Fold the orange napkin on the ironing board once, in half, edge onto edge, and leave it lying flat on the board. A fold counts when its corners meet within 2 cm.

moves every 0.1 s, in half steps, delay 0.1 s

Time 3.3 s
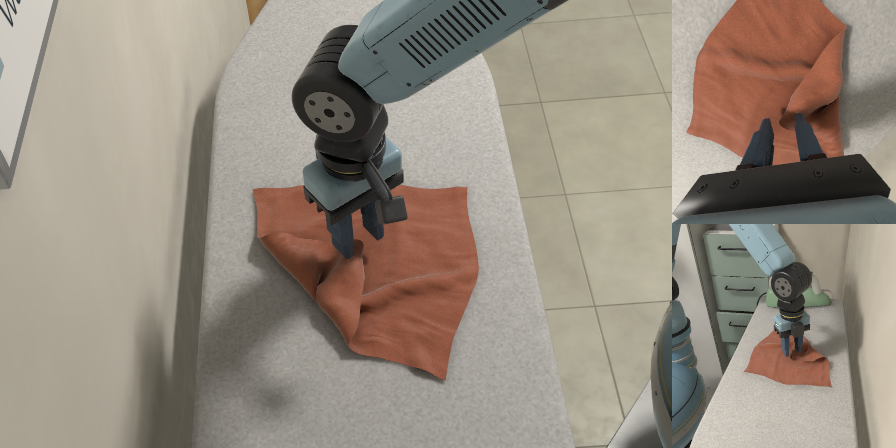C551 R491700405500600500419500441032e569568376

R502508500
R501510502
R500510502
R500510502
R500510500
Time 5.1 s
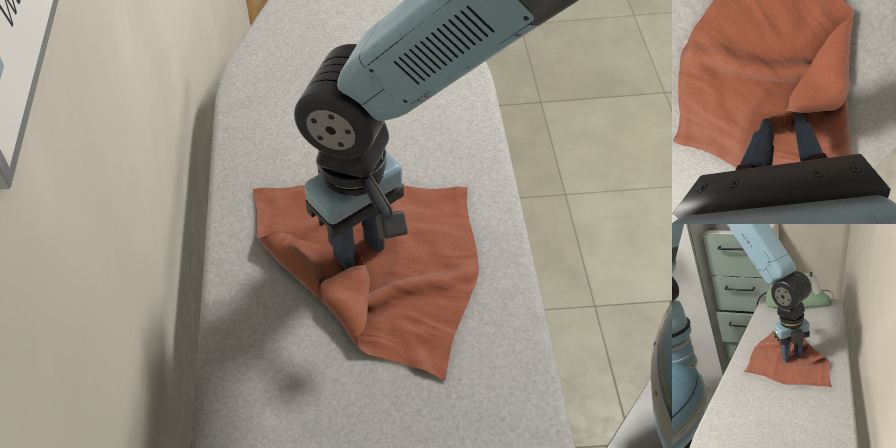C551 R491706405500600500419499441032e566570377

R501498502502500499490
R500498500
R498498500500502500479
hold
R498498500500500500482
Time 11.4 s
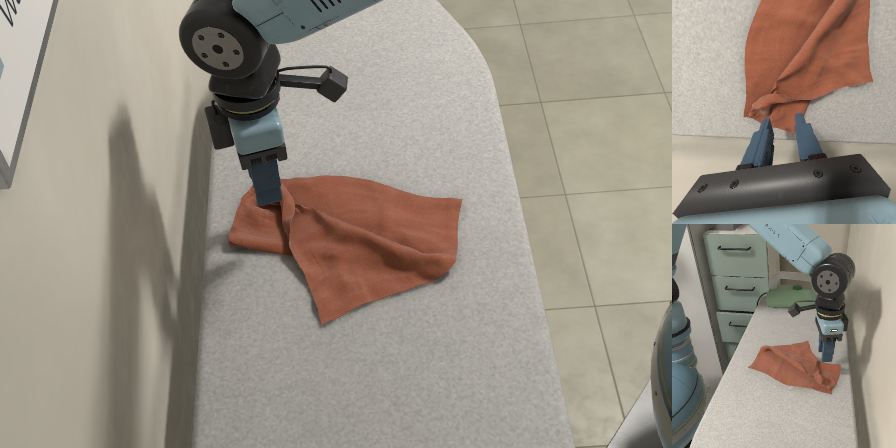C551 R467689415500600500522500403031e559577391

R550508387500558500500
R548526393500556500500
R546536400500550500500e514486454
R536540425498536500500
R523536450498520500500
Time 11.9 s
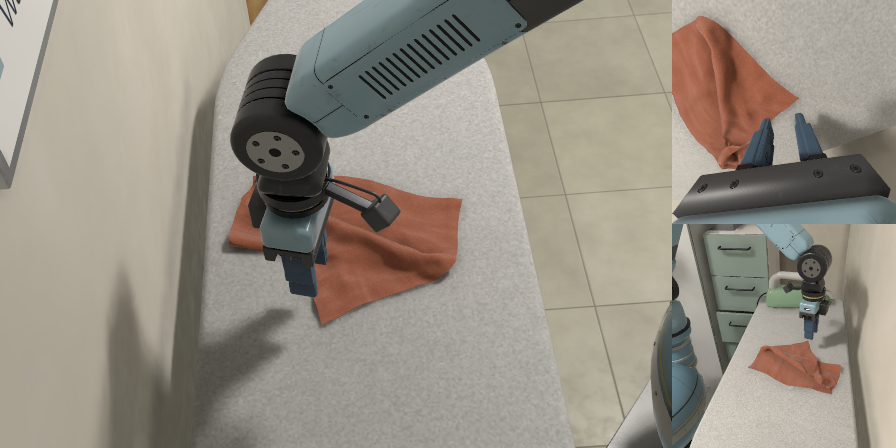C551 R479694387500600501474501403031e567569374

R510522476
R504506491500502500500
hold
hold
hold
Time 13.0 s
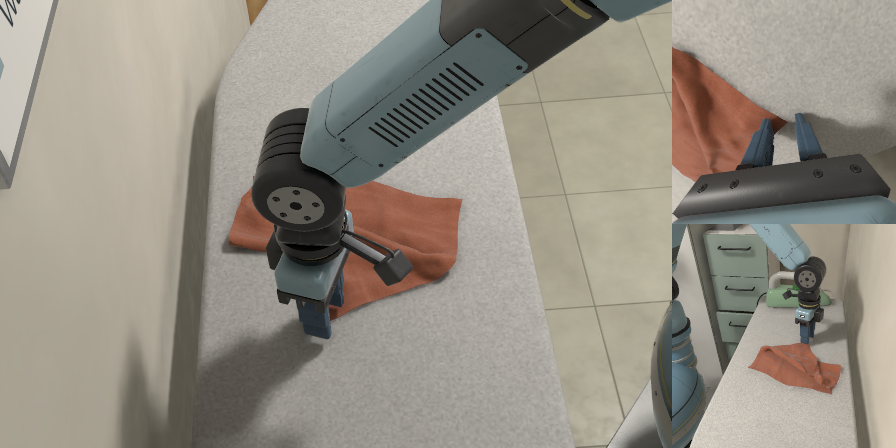C551 R481704382500600500468500405031e563571372

R500510500
R500506500500500500490
hold
R501502502500500500479
R501502502
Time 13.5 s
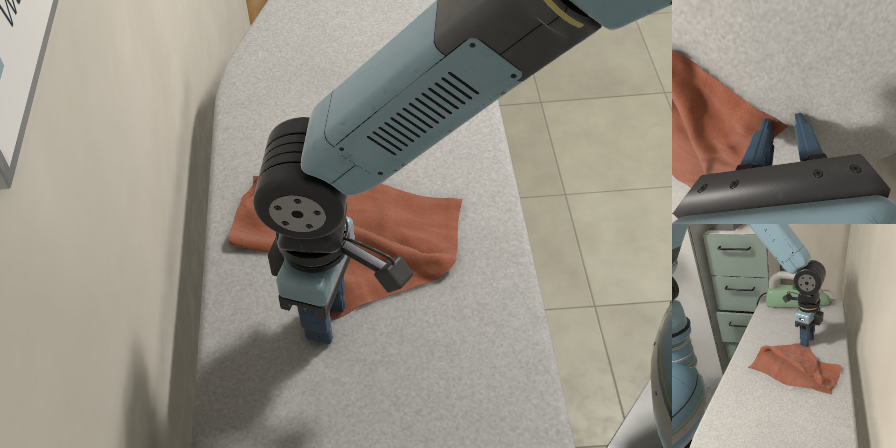C551 R481706382500600501468501405029e562572372

R501502502498500500490
R502502500498500500494
R502502500500500500495
hold
R500502498
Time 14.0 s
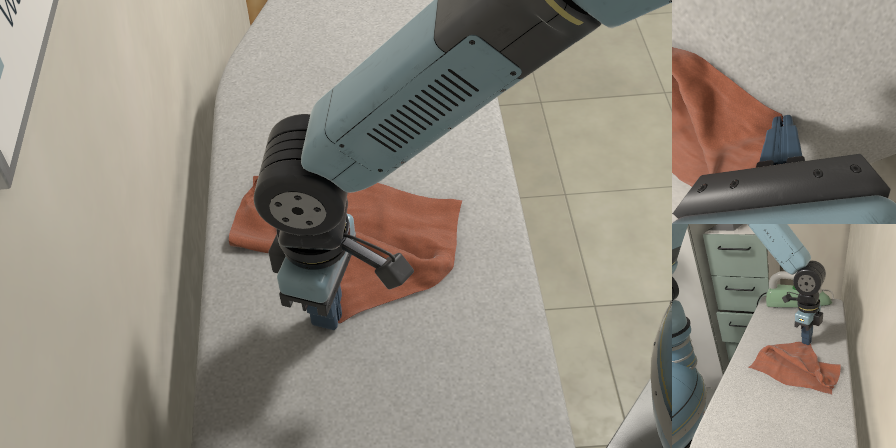C551 R482706383500600501468501405002e562572372

hold
R500502500
R502496500
R502490500
R501480502500500500495
R502470507
R504464509
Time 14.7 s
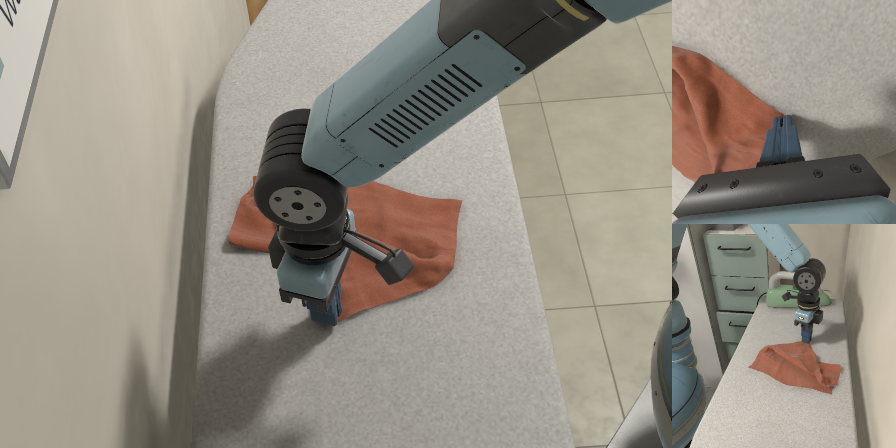C551 R482704384500600501468501405002e563571372

R504464509
R501474504
hold
hold
hold
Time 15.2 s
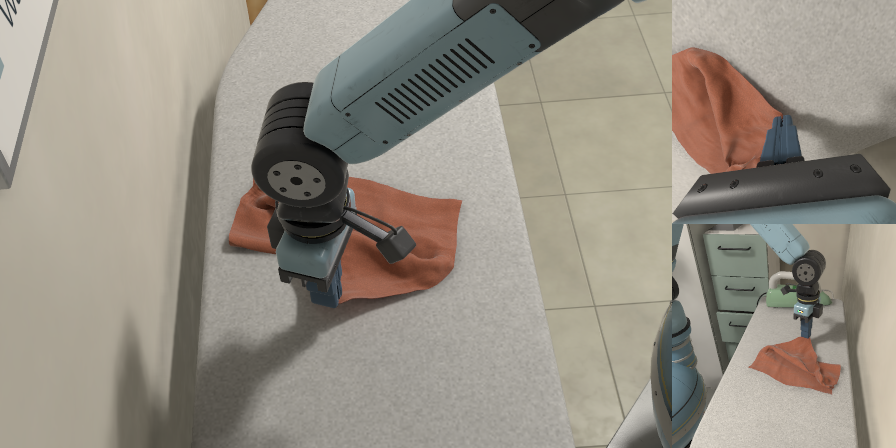C551 R482698385500600501468501405001e567569372

R510476511500510500500
R519454521500520500500
R536442536500528502500
R547450549498532500500
R559464561500536500500
R562482565500536500500
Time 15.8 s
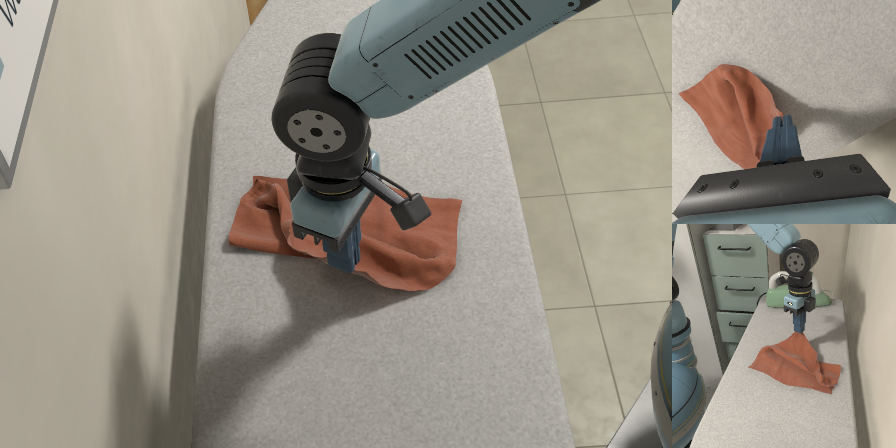C551 R489688392500600500451500413001e576564372

R564500564500536500500
R564514566500534500500
R561528561500534500500
R557536558500534500500
R544540546500530498500
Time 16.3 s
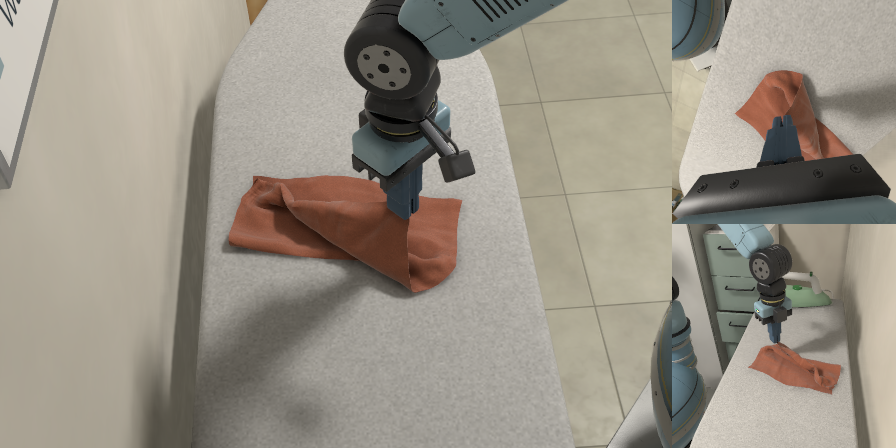C551 R505690409500600500426500433001e584560375

R532534535500524498500
R518518519
R509504506
hold
hold
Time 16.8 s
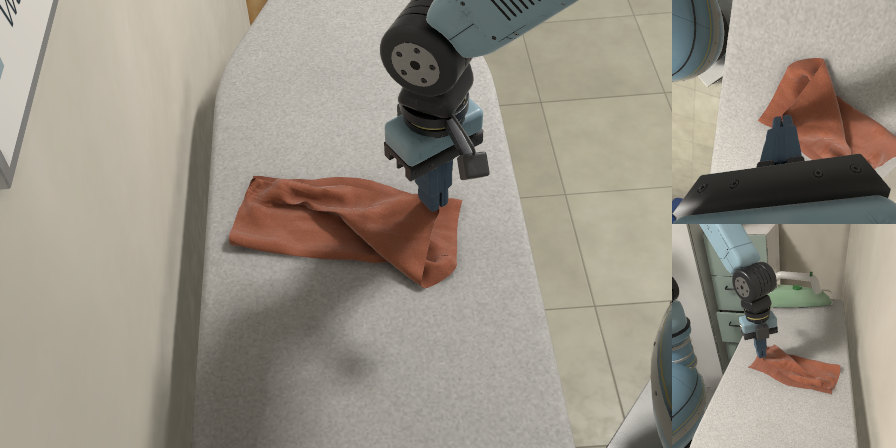C551 R512697416501600500416501446001e583561377

R500498500500502500500
hold
hold
R508506510
R517516521
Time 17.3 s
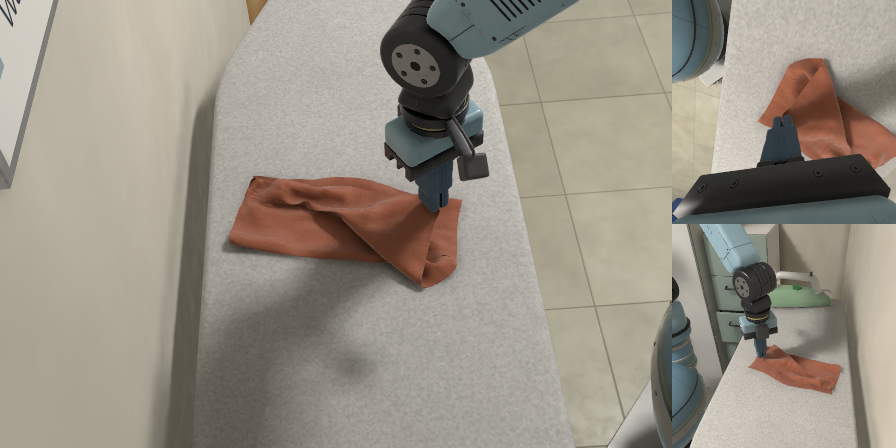C551 R512697416501600500416501446001e583561377

R522522526
R525522525e496504522
R523520522
R518516519500500500521
R510508511
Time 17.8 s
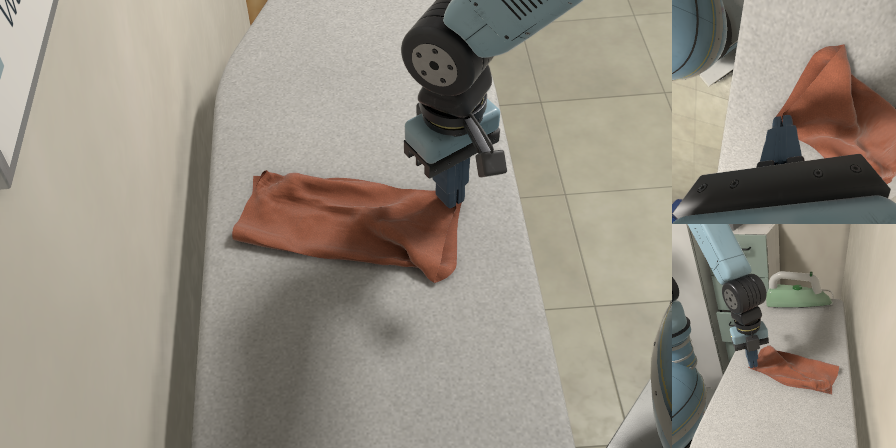C551 R518703422501600500416501446001e581562382

R505498505
hold
R500494500
hold
hold
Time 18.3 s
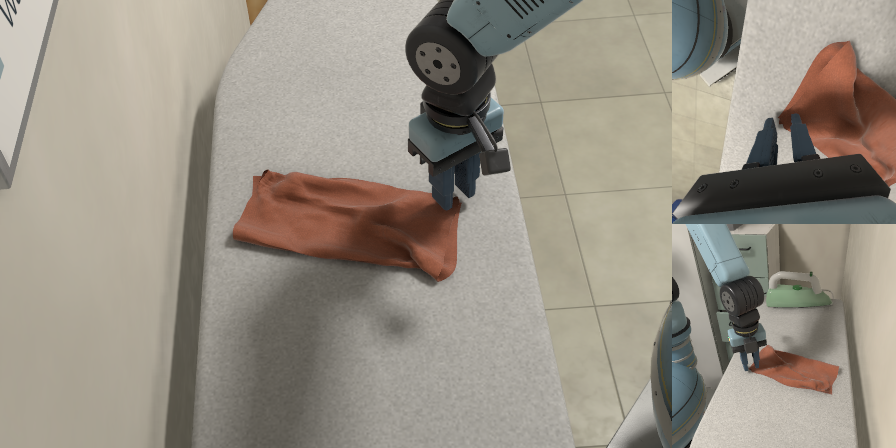C551 R519703423501600500416501446022e581562382

hold
R496474501
R489450503500500500534
R469426509
R447418513
R425418518
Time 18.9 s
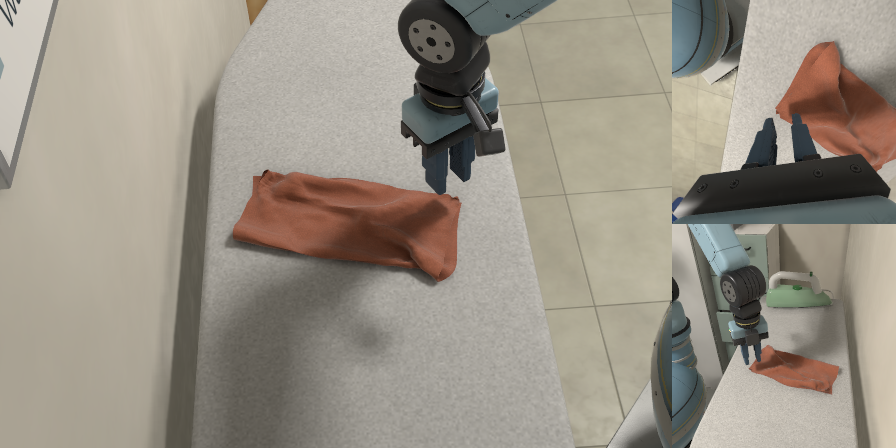C551 R516694424501600500416501446028e585561380

R412428521
R403438523
R405448523
R420464521
R442476516
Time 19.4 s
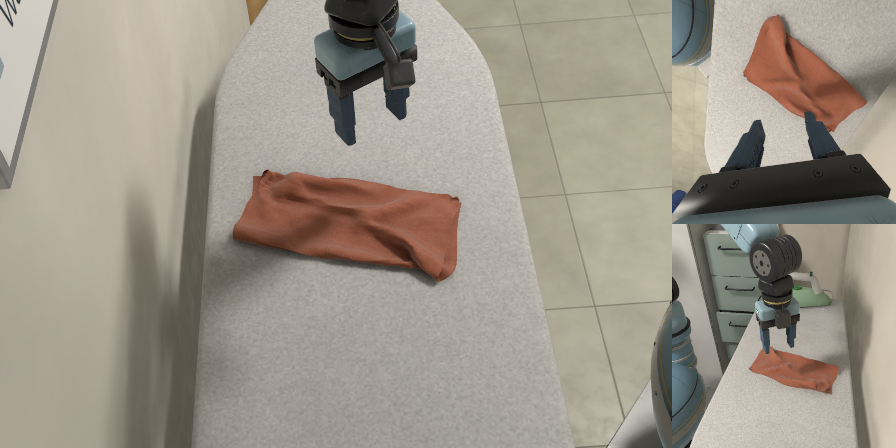C551 R493676429501600500416501446056e577564381

R469486509
hold
hold
hold
hold
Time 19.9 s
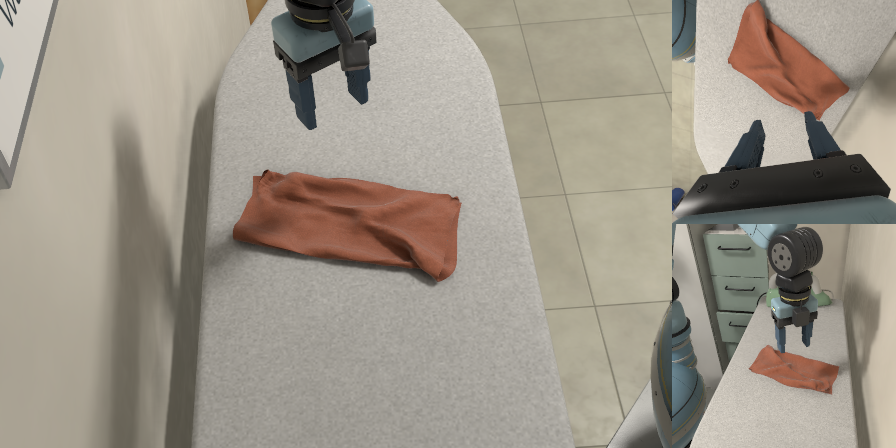C551 R485673431501600500416501446056e572567382

R481508495500500502460
R460518488500500502460
R439536480500500500460
R431544478500500500462
R431560478
R439568480e438544509
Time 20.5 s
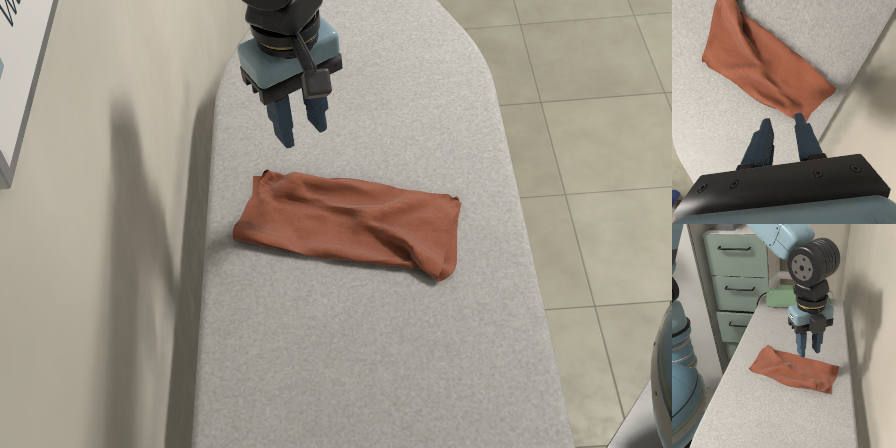C551 R474680427501600500416500446027e563572382

R450578485e444544510
R463580491e450542508
R479572495e461534507
R492556498
R500534500
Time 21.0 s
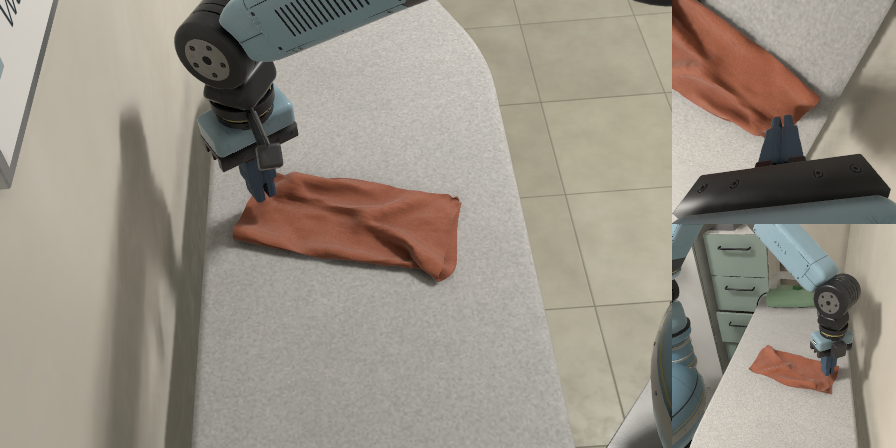C551 R462700424501600500416501446004e548584384

R500518498
R500506492
R498500485
R498498483502500500497
R498498483
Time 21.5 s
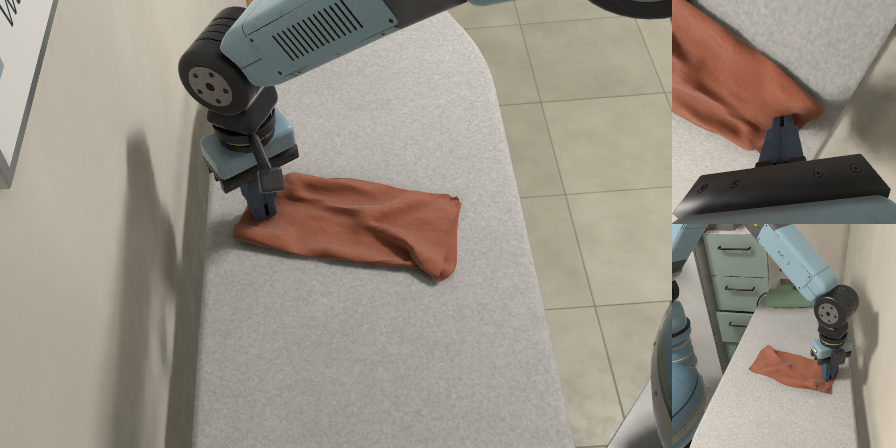C551 R462706422500600500416500446004e546586384

R499498481
R497498481498500500506
R497498481
R498498483500500500500
hold
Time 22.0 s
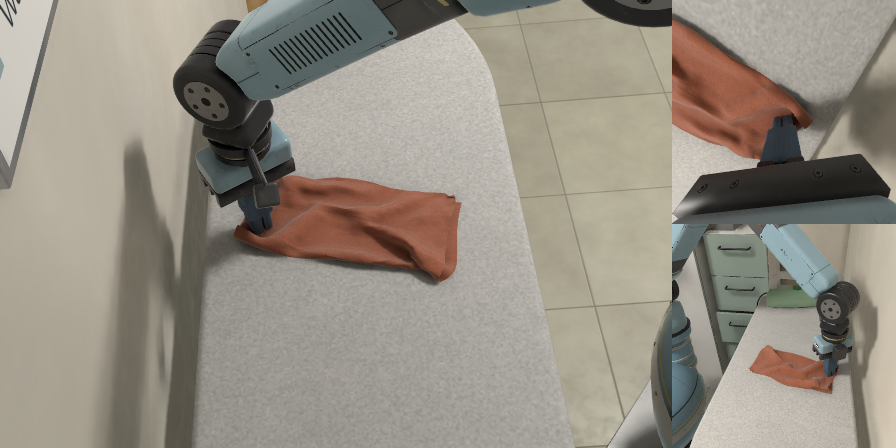C551 R461706417500600500416500446003e546585381

hold
R500498500
hold
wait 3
R500478502
R499458506500504500529
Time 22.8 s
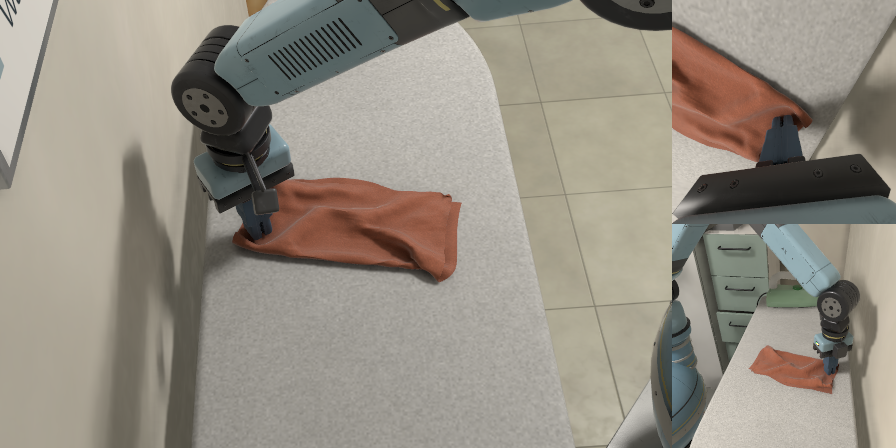C551 R461706416500600501416501446003e546585380

R497452512500524500500
R496464515500546500500
R495476519500560500500
R495488521500562500500
R493498519500562500500
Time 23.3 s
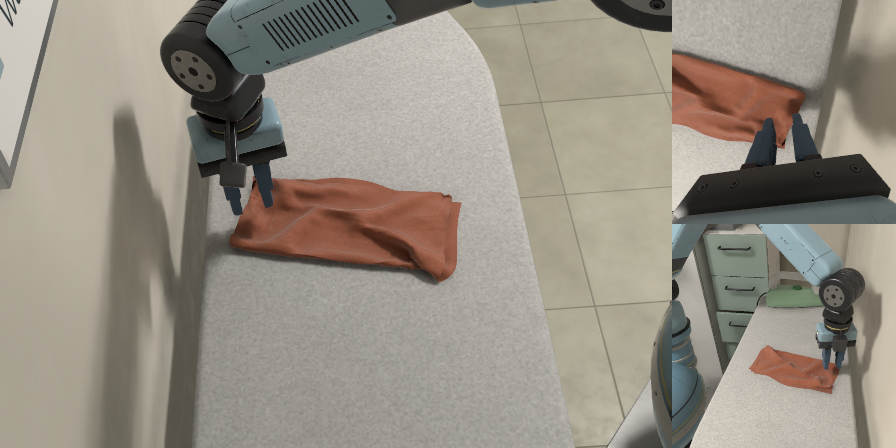C551 R460697419500600500403501478029e547583378

R496506515500560500500
R497512512500552500500
R499512506502540500500
R499506504502522500500
R500500500500508502500
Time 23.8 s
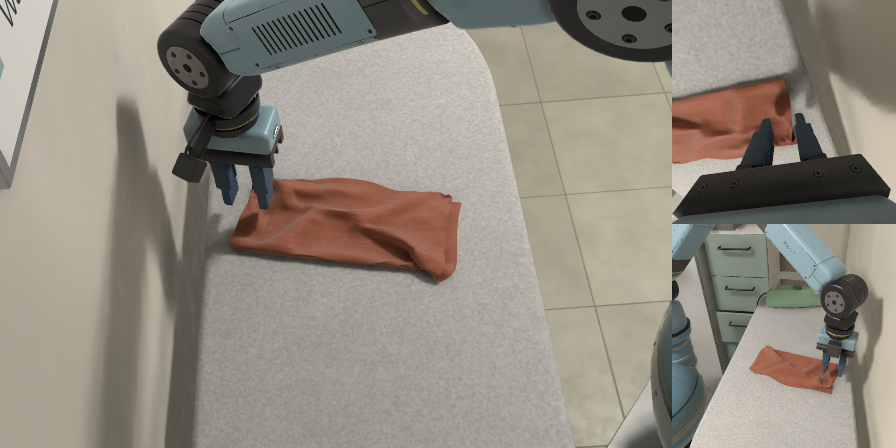C551 R459699422501600501403501523032e543587374

hold
R502496500500500500500
hold
R500508502
R495526505
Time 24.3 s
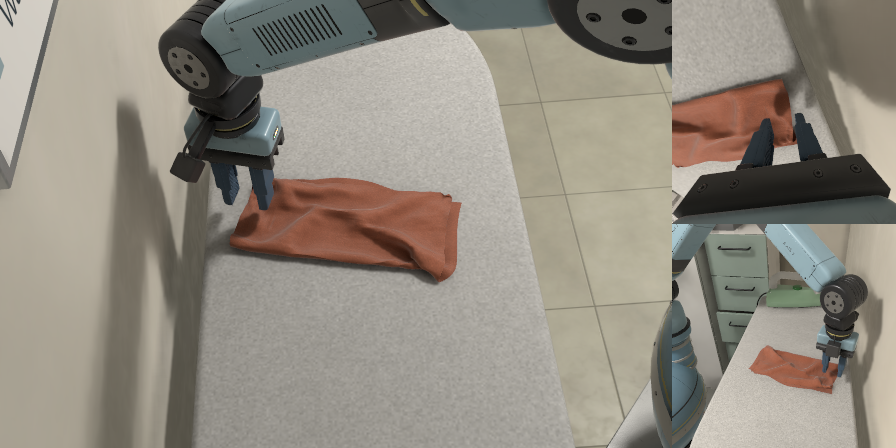C551 R459699422500600501403500525032e543587374

R495534505
R497524503
R500510502
hold
R502500500500500500489
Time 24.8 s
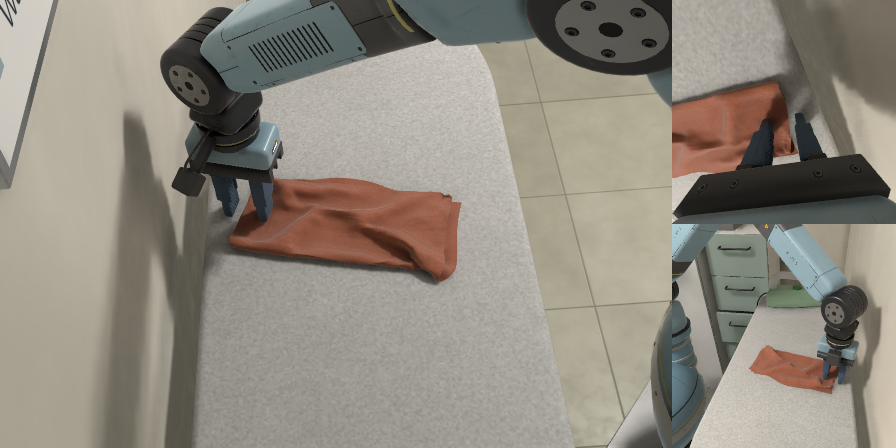C551 R458706423500600500403500525032e540590375

R504498501
R504498501500500500479
R504496499
R504498499500500500468
hold
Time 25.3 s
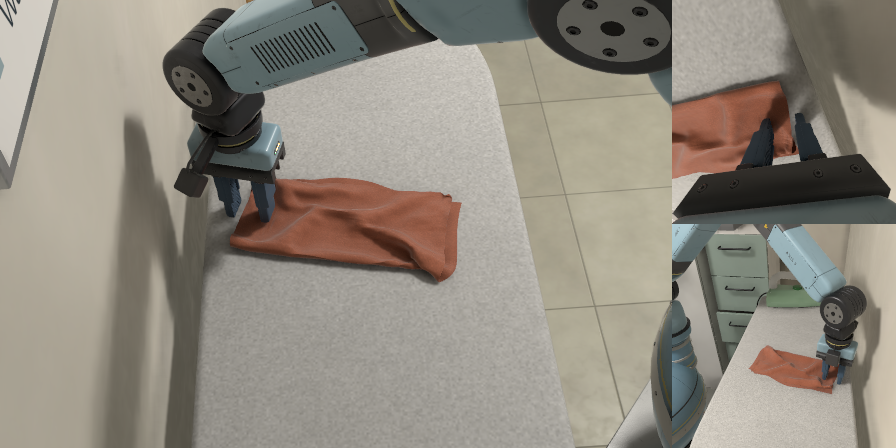C551 R458706423500600501403500525031e541590375

hold
R500496500
hold
hold
R502496500
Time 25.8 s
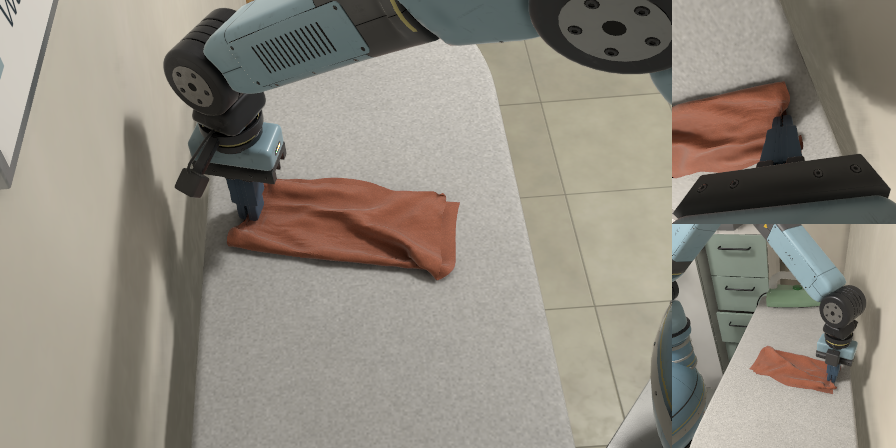C551 R458706423500600501403500525002e541590375

R502494500
R504486501e509492506
R506478500
R509468498
R507464498
R506468500
